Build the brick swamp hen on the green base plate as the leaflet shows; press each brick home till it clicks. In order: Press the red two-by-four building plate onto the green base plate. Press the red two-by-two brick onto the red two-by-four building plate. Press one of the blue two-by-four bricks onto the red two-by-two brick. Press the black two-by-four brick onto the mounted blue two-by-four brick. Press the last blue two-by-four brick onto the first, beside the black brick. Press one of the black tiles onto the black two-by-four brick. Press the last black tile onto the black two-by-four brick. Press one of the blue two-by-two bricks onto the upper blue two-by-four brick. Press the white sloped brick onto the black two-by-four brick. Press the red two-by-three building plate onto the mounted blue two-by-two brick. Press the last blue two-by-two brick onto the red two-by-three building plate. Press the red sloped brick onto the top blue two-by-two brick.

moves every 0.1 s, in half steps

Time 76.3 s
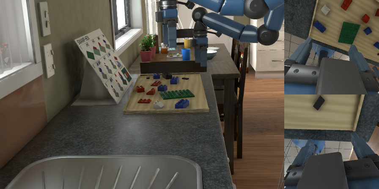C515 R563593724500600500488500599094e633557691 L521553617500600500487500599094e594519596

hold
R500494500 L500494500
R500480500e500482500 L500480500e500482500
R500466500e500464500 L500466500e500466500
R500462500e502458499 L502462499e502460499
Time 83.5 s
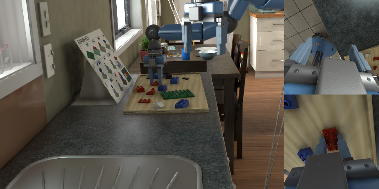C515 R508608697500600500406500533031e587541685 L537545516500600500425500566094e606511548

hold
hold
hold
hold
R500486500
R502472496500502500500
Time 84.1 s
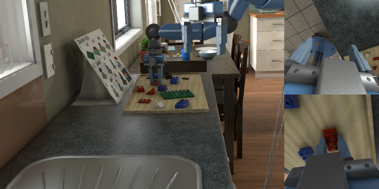C515 R508606697500600500406500533031e587541685 L537545516500600500425500566094e606511548

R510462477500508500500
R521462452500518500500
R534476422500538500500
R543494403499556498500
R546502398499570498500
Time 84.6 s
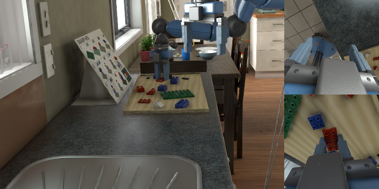C515 R516600679500600500422500563031e595545679 L538545516500600500425500566094e606511548

R546504398500576500500
R545506397498578501500
R546506398497576500500
R541506407497562500500
R535506419499546498500
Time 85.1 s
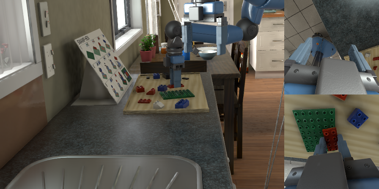C515 R528602652500600500477500597031e605549673 L537545516500600500425500566094e606511548

R526510441499530498500
R517512465498514501500
R508510484498504501500
R502506496
R500504500
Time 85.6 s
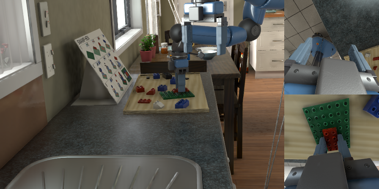C515 R531604645500600500487500599031e607549671 L537545516500600500425500566094e606511548

hold
hold
R500502500
R498506501
R500508503
R501506502
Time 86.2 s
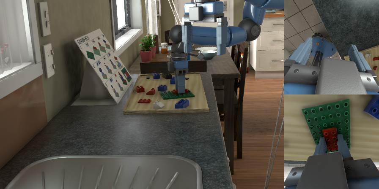C515 R531605645500600500486500599031e607549671 L537545516500600500425500566094e606511548

R500506500500502500500
R500506500
R500512500500500500500
R500518500
R500522500
